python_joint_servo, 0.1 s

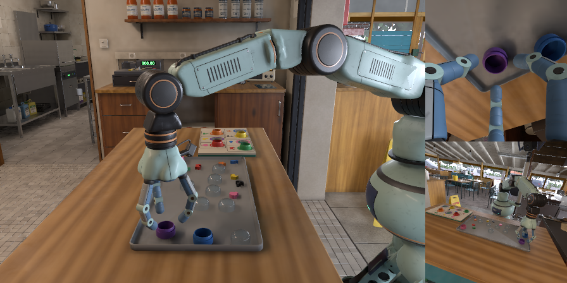R joints -44 61 40 -5 73 -93, 486 483 51, 0 0 -100, -74 67 0, 52, tips 0 -34 147, 29 17 147, -30 17 147. Torso joints 287. Base. Camera 177 991 389, 36 -89 -30, -93 -37 -1
arm.servo_j([-0.768, 1.072, 0.703, -0.085, 1.276, -1.622])
arm.gripper.move(0.052)
arm.move_thumb(0.000, -0.034, 0.147)
arm.move_index(0.029, 0.017, 0.147)
arm.move_middle(-0.030, 0.017, 0.147)
torso.move(0.287)
base.move(0.000, 0.000, 0.000)

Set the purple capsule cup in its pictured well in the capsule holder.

arm.servo_j([-0.766, 1.077, 0.703, -0.085, 1.270, -1.623])
arm.move_middle(-0.029, 0.016, 0.147)
